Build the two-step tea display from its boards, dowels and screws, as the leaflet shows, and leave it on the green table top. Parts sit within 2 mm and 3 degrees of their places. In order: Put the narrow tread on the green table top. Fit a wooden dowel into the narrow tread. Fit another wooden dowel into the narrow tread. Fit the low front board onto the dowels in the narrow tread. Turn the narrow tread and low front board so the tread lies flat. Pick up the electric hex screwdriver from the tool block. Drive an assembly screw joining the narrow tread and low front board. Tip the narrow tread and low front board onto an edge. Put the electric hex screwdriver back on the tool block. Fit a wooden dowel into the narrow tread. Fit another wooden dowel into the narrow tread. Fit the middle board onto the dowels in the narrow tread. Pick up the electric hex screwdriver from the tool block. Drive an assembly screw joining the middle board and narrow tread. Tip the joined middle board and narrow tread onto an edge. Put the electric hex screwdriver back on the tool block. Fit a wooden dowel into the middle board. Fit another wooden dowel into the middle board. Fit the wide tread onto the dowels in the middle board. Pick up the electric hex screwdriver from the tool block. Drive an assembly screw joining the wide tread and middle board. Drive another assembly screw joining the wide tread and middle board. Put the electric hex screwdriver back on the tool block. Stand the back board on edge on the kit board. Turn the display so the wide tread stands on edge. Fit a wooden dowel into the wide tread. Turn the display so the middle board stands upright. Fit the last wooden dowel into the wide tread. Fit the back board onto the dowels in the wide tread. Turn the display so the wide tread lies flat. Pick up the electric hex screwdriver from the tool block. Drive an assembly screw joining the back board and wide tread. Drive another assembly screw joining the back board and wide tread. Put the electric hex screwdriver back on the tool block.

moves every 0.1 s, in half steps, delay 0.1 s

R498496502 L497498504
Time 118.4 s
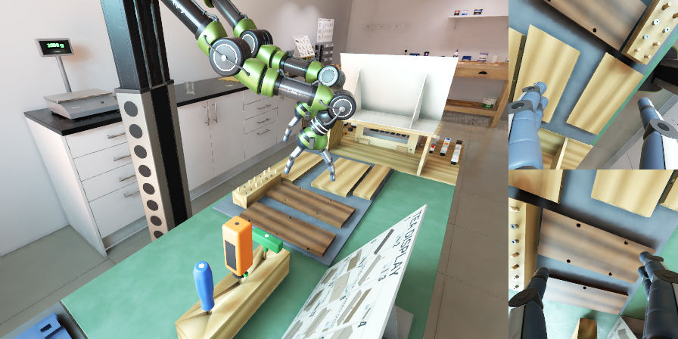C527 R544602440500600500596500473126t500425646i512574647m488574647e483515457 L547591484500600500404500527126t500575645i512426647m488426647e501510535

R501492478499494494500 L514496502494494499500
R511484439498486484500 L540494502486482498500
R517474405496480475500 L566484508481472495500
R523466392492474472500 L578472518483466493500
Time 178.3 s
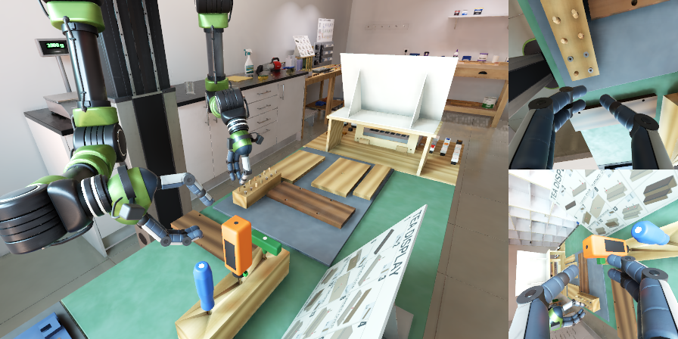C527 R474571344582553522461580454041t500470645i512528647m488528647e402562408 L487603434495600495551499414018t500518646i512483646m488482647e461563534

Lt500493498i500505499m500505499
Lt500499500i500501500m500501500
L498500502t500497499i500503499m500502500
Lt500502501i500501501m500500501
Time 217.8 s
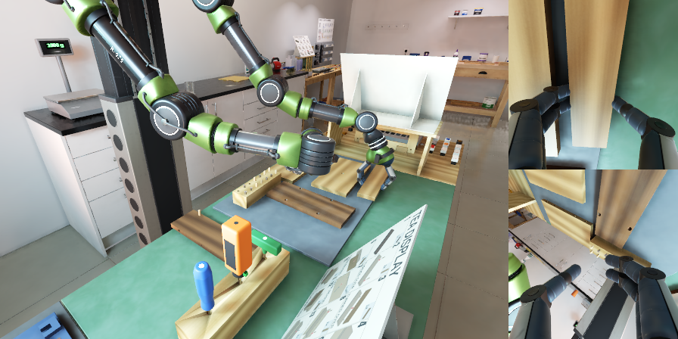C527 R531587433485568572462563432035t500474645i512525647m488525647e452545411 L610627462500600500579500438052t500533644i512463646m488464646e517548500

hold
hold
hold
hold
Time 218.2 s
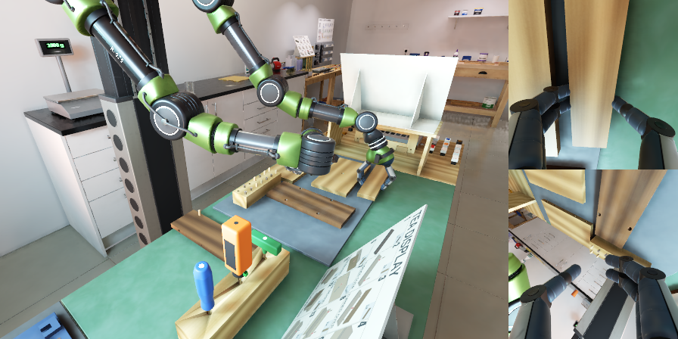C527 R531587433485568572462563432035t500474645i512525647m488525647e452545411 L610627462500600500579500438052t500533644i512463646m488464646e517548500

hold
hold
hold
hold
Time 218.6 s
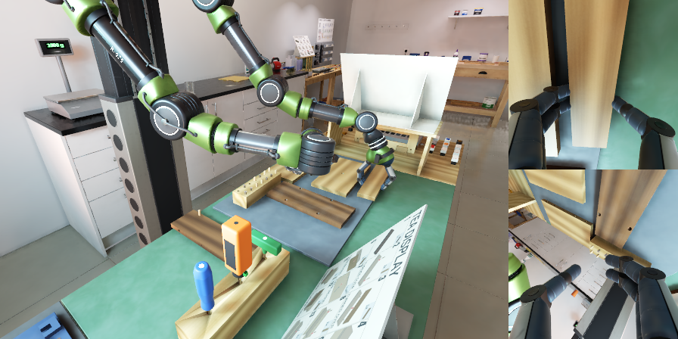C527 R531587433485568572462563432035t500474645i512525647m488525647e452545411 L610627462500600500579500438052t500533644i512463646m488464646e517548500

R510488524506496499500 L496468501
R522478544510492500500 L490440502498502500500
R520480542508492499500 L466426513494504499500
R507488523 L434434522490508500500
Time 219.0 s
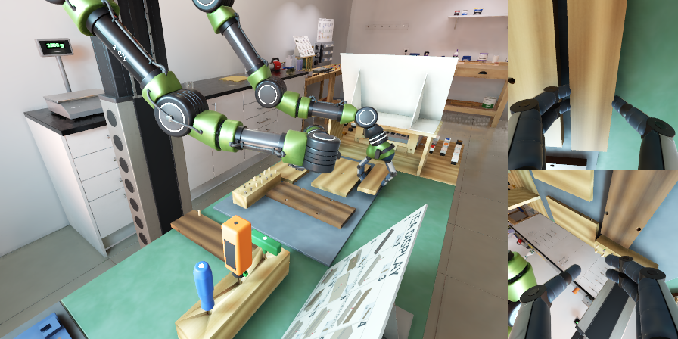C527 R534585438483565574464565434035t500474645i512525647m488525647e455543411 L609621463500600499578499438052t500533644i512463646m488464646e515549501

L402450531486514502500
L383462535484518502500
L375472535482520501500
L374476531480520501500
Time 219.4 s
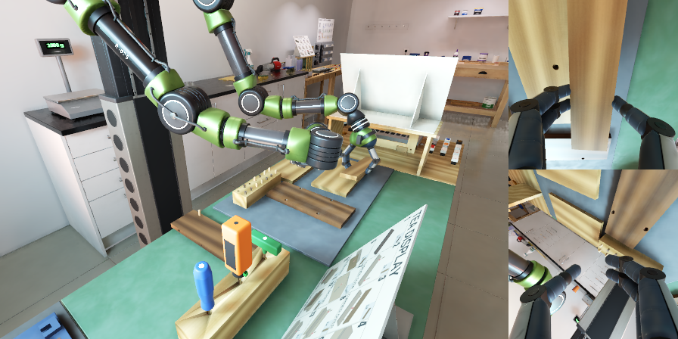C527 R534584440482565574465566434035t500474645i512525647m488525647e457542412 L592613468499600490573494432052t500533644i512463646m488464646e499558508

L374474527477522503500
L373472521475524502500
L374470515471526504500
L373468509469528503500
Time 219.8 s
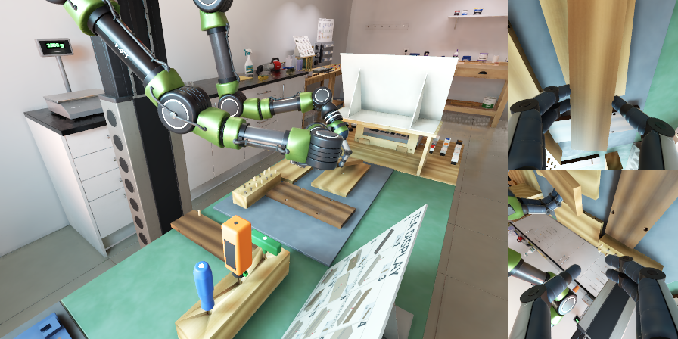C527 R535584440482565574464566434035t500474645i512525647m488525647e457541412 L570608473497597476563484424052t500533644i512463646m488464646e478564515

L376466503469530503500
L379466498467532503500t500458481
L386466493467532503500
L393466488467532503500
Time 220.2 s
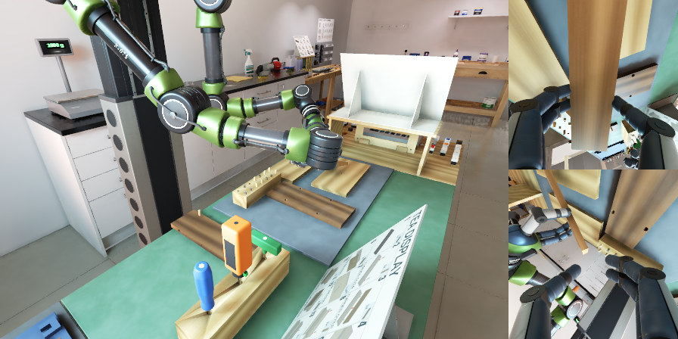C527 R534584440483565574465566434035t500474645i512525647m488525647e457541412 L548602473489591459548469418052t500533644i512463646m488464646e461565517

L400466479467530503500
L409466472467530503500
L423466462467530503500
L439466450465532503500
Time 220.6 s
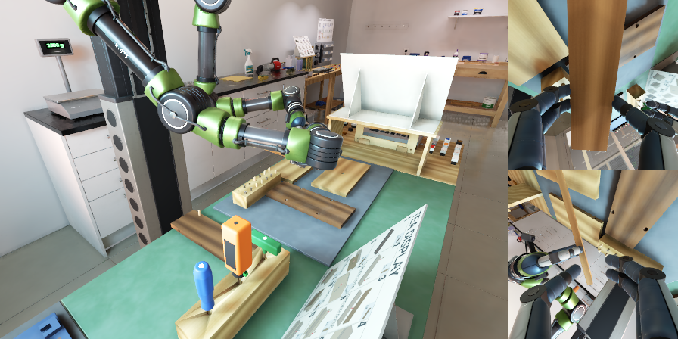C527 R534584440483565574465566434035t500474645i512525647m488525647e457541412 L530596468479581445534453418052t500533644i512463646m488464646e450564518

L457468437465532503500
L472468431467530501500
L486478449478520501500
R498498500 L492488472
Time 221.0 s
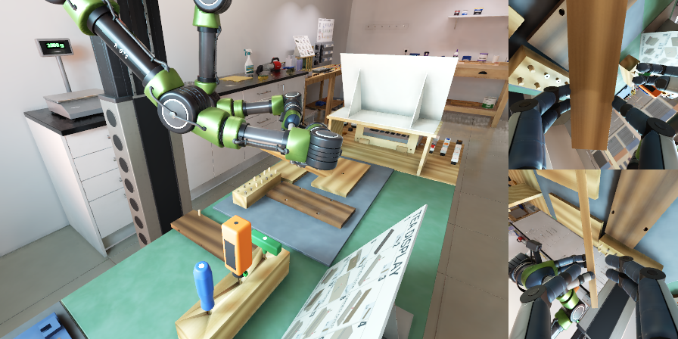C527 R535584440483565574465566434035t500474645i512525647m488525647e457541412 L523590457466568435519437424052t500533644i512463646m488464646e451564519

hold
hold
hold
hold
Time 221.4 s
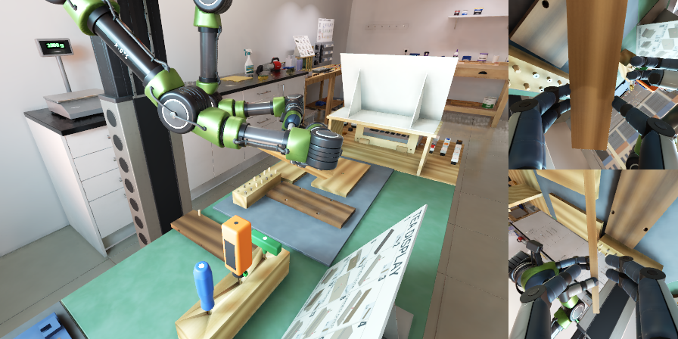C527 R535584440483565574465566434035t500474645i512525647m488525647e457541412 L522589455465566434518435426052t500533644i512463646m488464646e453564519

hold
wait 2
R493514517499498504500
R491528533499498508500
R489538543498498510500
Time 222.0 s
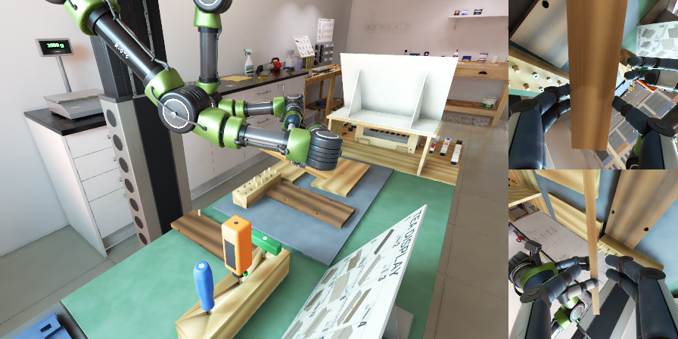C527 R534586442480565574464565433035t500474645i512525647m488525647e458541413 L522589455465566434518435426052t500533644i512463646m488464646e453564519

R490536541498500510500
R488532537
R489526531
R491516519
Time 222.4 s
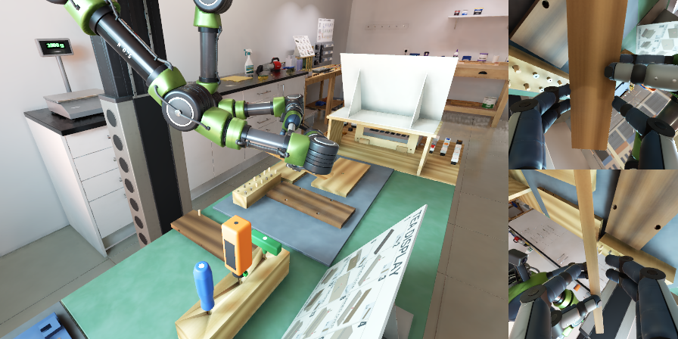C527 R533592448477564573461563433035t500474645i512525647m488525647e458541415 L522589455465566434518435426052t500533644i512463646m488464646e453564519

hold
hold
Rt500504500i500496500m500495500
Rt500505500i500495500
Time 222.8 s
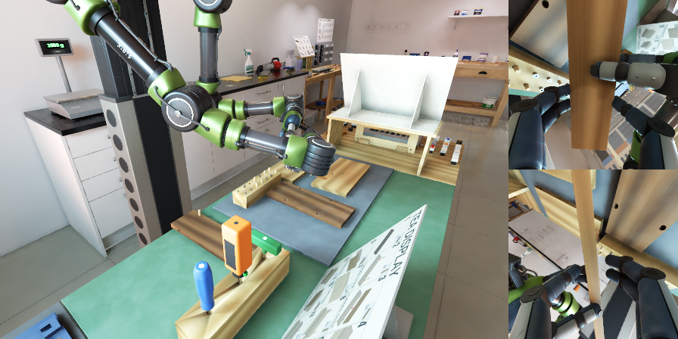C527 R532593450478564573461563433035t500474645i512525647m488525647e458542416 L522589455465566434518435426052t500533644i512463646m488464646e453564519

Rt500505500i500495500m500495500
Rt500505500i500495500m500494500
Rt500505500i500495500m500495500
Rt500505500i500495500m500494500 Lt500458482i500541485
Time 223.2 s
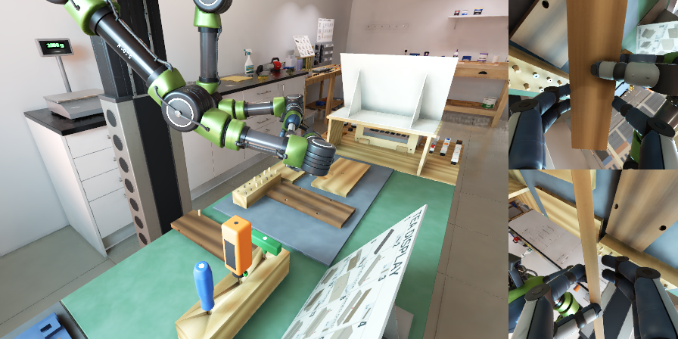C527 R532593450478564573461563433022t500480645i512519647m488519647e458542416 L522589455465566434518435426052t500533644i512463646m488464646e453564519

Rt500505500i500495500m500494500
Rt500505500i500495500m500494500
Rt500505500i500495500m500497500
Rt500500499i500498500m500499499
Rt500517492i500487495m500485494
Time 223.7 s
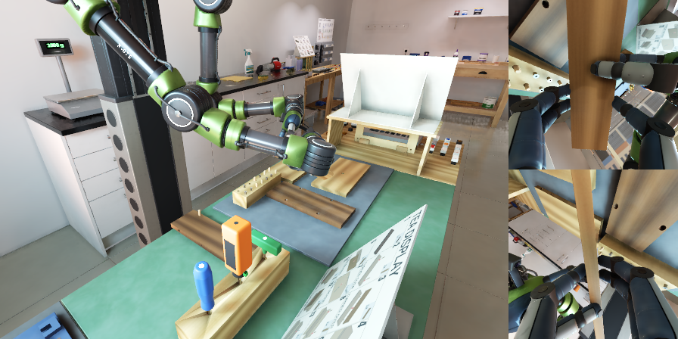C527 R532593450478564573461563433011t500485645i512513647m488513647e458542416 L522589455465566434518435426052t500533644i512463646m488464646e453564519

Rt500532480i500475487m500473486
Rt500541470i500467480m500465479
hold
hold
Rt500538472
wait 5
Lt500467489i500532491m500531491
Lt500488498i500511499m500511499
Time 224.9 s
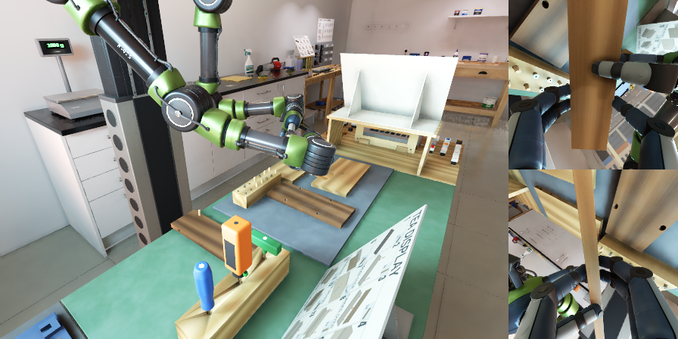C527 R532593450477565573461563433008t500488644i512513646m488512646e458542416 L522589455465566434517435426053t500534644i512463646m488464646e453564519

Lt500501500i500499500m500499500
Lt500502500i500498500m500498500
Lt500502500i500497500m500497500
Lt500503500i500496500m500496500
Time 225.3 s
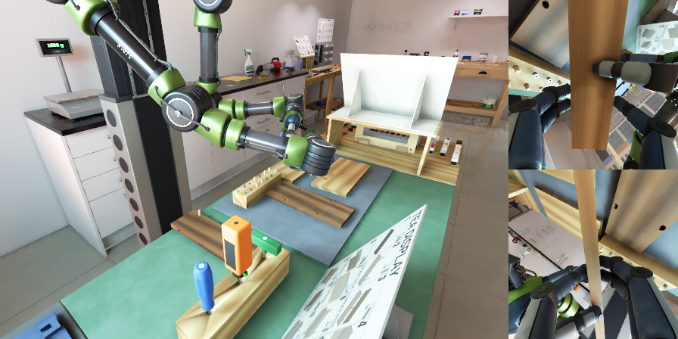C527 R532594450477564573461563433008t500488644i512513646m488513646e458542416 L522589455465566434517435426058t500537645i512461646m488462646e453564519

Rt500537474i500467480m500465479 Lt500511500i500491500m500491500
Li500494500m500493500
Lt500507500
Lt500502501
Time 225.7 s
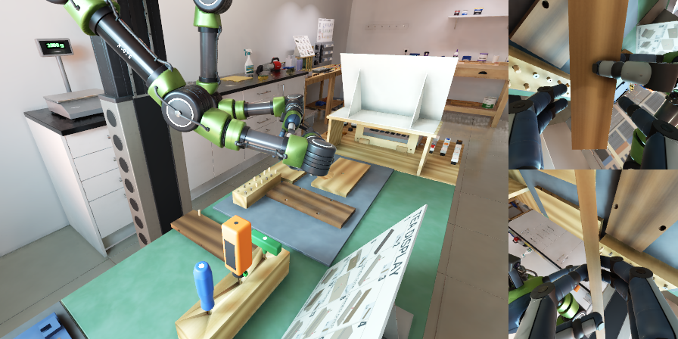C527 R532593450478564573461563433008t500488644i512513646m488513647e458542416 L522589455465566434518435426076t500547645i512454646m488454646e453564519

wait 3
L498498502
hold
hold
R492496497498500500500i500466479 L500496502
R474488484490502497500 L506482515
R453480466481504495500 L514468530
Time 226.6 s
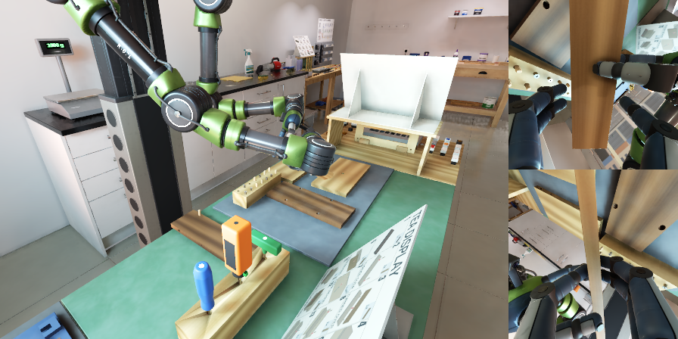C527 R532593450478565573461562432008t500488644i512513646m488513647e457542416 L522589456465566434518435426076t500547646i512454646m488454646e453564519

R436474456475506494500 L515462535
R420476443469508493500 L502474512504506499500
R409482435465510493500 L487494482507510495500
R403494431461512492500 L470520447509514493500
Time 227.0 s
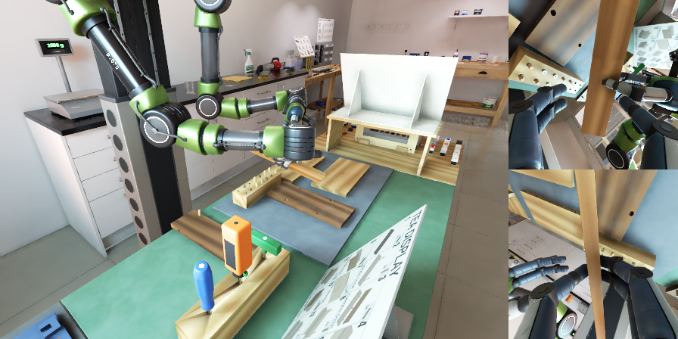C527 R520590441483577561460551424008t500488644i512513646m488513647e442553418 L524584460464567435516436425076t500547646i512454646m488454646e456564518

R404504429460514494500 L457538423509514491500
R403514431460514494500 L449548411511514492500
R403522431460516494500 L447552409510514489500t500496500i500504500m500505500
R405528433460516496500t500536475m500464478 L447552409510516489500t500488500i500512500m500513500
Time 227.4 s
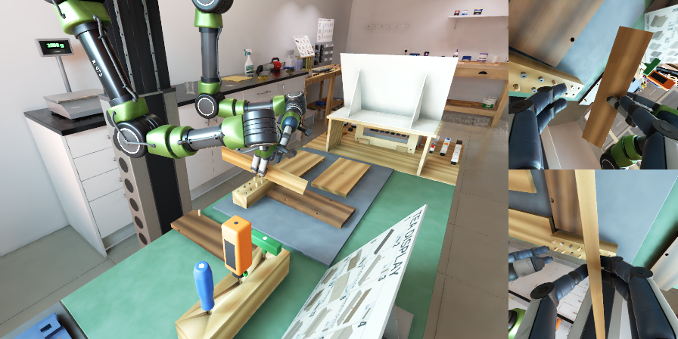C527 R501592426493592539454531417008t500488644i512513646m488513647e418562422 L516592444462574444504441419075t500547646i512455646m488455646e456564521

R407536433460518496500 L449552407510516489500i500512500
R409544433460518498500 L449552407509514491500t500488500i500512500m500512500
R411554436462520498500 L449552407509514491500t500488500i500512500m500512500
R414564438464520498500 L448554407509514491500t500488500i500512500m500512500
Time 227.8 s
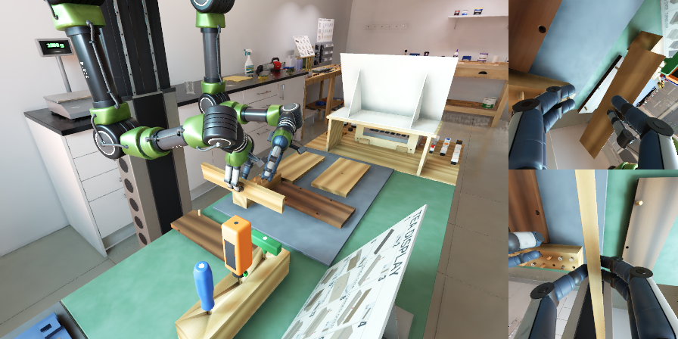C527 R485600414498599516444512418008t500488644i512513646m488513647e400565429 L507602428461579453493447416045t500532646i512469647m488470646e461565520

R422568443466518499500 L451550412509514491500t500487500i500512500m500512500
R447550462476512500500 L467534440505510493500t500494498i500504499m500503499
R474524482 L484514473503504496500t500480492i500515495m500514495
R495506495 Lt500496499i500502500m500502500
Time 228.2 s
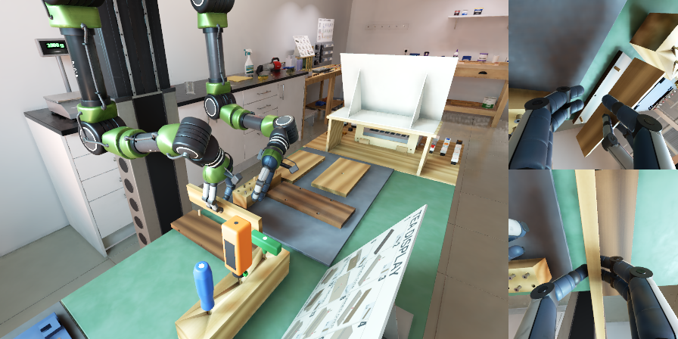C527 R475609406500600501437501422008t500488644i512513646m488513647e390565434 L501609416461583460485451414024t500520645i512479646m488479646e466565517

R500500502498500500500 Lt500484494i500513496m500513496
R500500502 L498500502t500507504i500497503m500497503
Li500497502
Rt500536476i500465478
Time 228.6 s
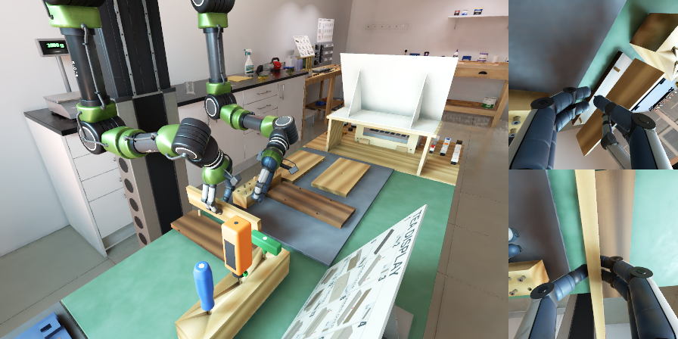C527 R475610406500600500437500422008t500488644i512513646m488513647e389565435 L501609416461583460485451414008t500512643i512486645m488486645e466565517

hold
Lm500499500
L500498502t500501500
hold
hold
hold
R500498502 L500500502
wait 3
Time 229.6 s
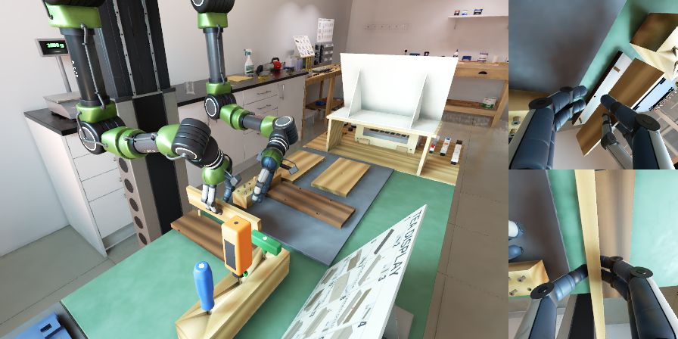C527 R475610406500600500437500422008t500488644i512513646m488513647e389565435 L501609416461583460485451414019t500519645i512483646m488482647e466565516

R499508504495500505500
R501516506491500509500
R501520506491500509500
R499516504
R498514502
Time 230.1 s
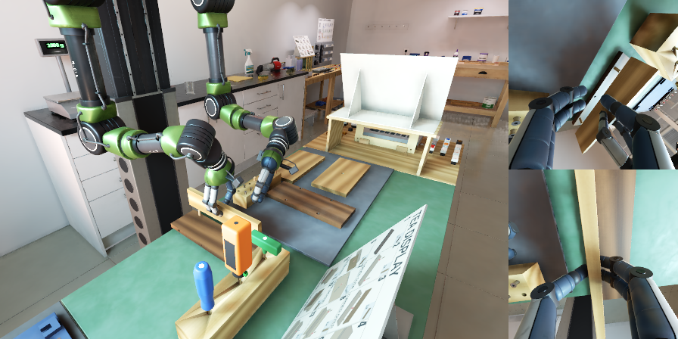C527 R475612406495600496437494422008t500488644i512513646m488513647e390565434 L501609416461583460485451414019t500519645i512483646m488482647e466565516

R498512500
R498510500
Rt500535477i500465477m500464477
hold
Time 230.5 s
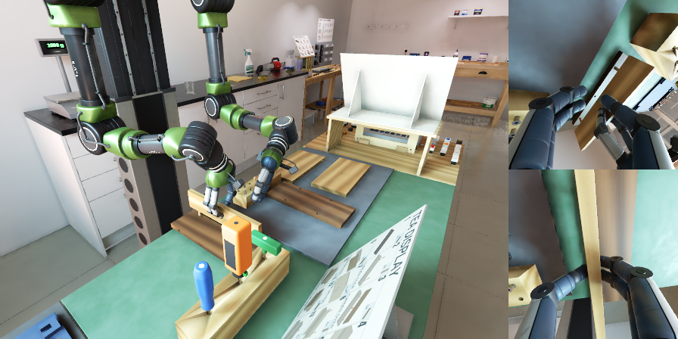C527 R475614406495600495437493422008t500488644i512513646m488513646e390565434 L500609416461583460485451414019t500519645i512483646m488482647e466565516

hold
hold
R494506499
R494504497
R494506497
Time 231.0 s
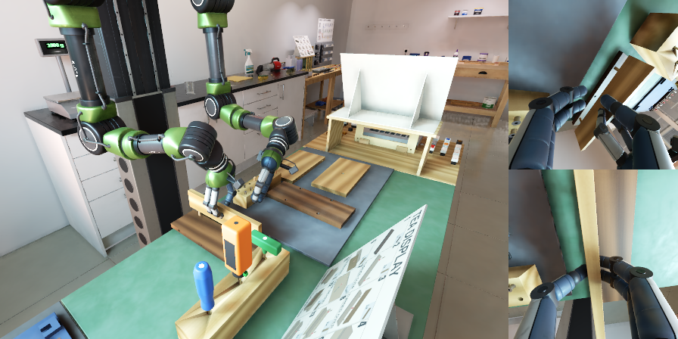C527 R475614406495600495437493422008t500488644i512512646m488512646e390565434 L501609416461583460485451414019t500519645i512483646m488482647e466565516

R494512497
R494516499
R496520499500500500500
Rt500538472i500468481m500466480
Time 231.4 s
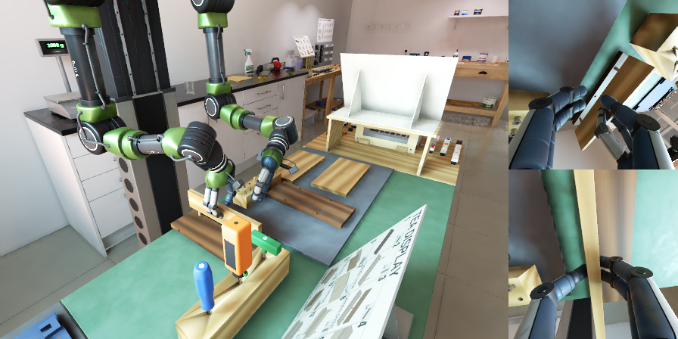C527 R475614406496600495437494422008t500487644i512512646m488512646e390565434 L501609416461583459485451414019t500519645i512483646m488482647e466565516

L500500500
hold
hold
hold
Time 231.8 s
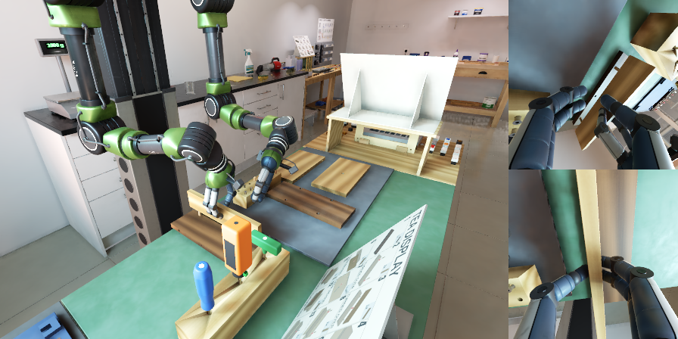C527 R475614406496600495437494422007t500489642i512513646m488513646e390565434 L501609416462583460485451414019t500519645i512483646m488482647e466565516

R494516497500500502500
R494514497498500502500
R494516497
R496520499
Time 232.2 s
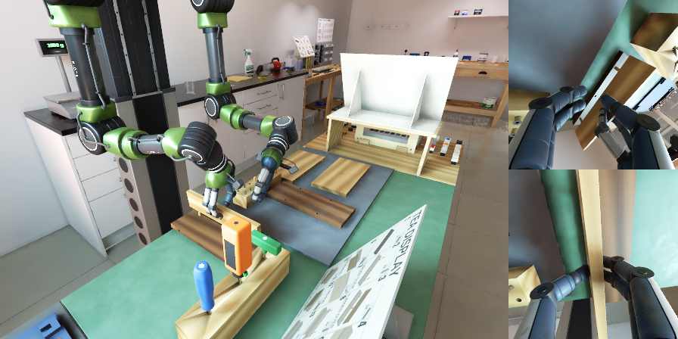C527 R475614406495600494437493422007t500489642i512514646m488514646e390565434 L501609416461583460485451414019t500519645i512483646m488482647e466565516

Rt500535475
hold
R494520499
hold
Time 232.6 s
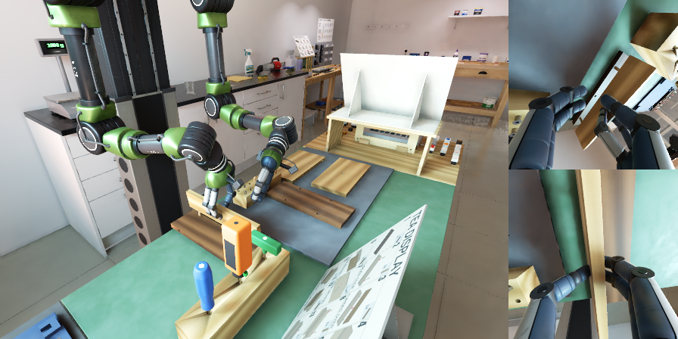C527 R475614406495600494437492422007t500490641i512514646m488514646e390565434 L500609416462583460485451414019t500519645i512483646m488482647e466565516

hold
hold
R496524499
R496528499
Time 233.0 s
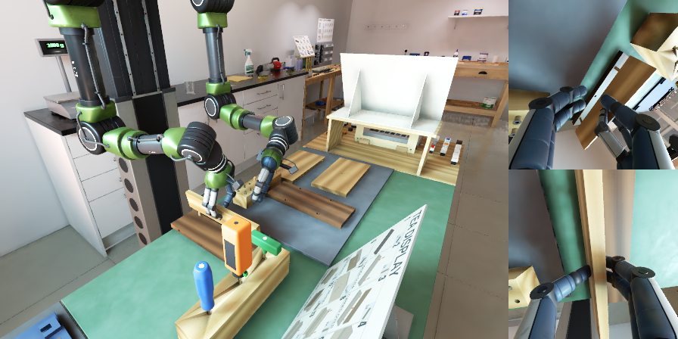C527 R475614406495600494437492422007t500491641i512515646m488515647e390565434 L501609416462583460485451414019t500519645i512483646m488482647e466565516

hold
Rt500532479
hold
Rt500528483m500460477
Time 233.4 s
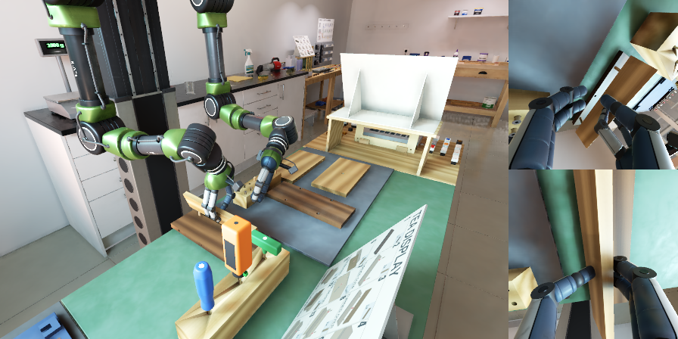C527 R474615405495600493437492423006t500495637i512518647m488518648e390565434 L500609416462583460485451414019t500519645i512483646m488482647e466565516

hold
R500506502
hold
hold
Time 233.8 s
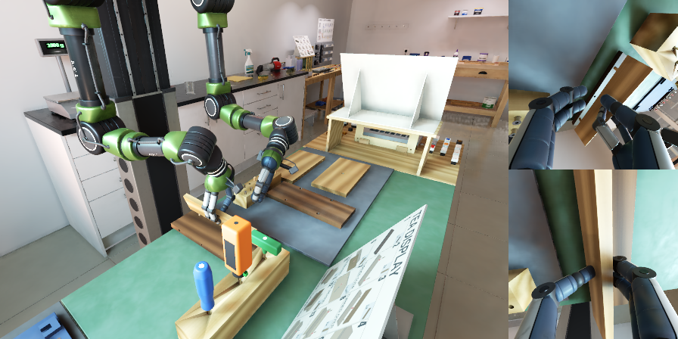C527 R474617405495600494437492422006t500495638i512518648m488518648e389565434 L501609416462583460485451414019t500519645i512483646m488482647e466565516

R501514504493500507500
R505520509483500516500
R506528511477500521500
R506534511474500522500
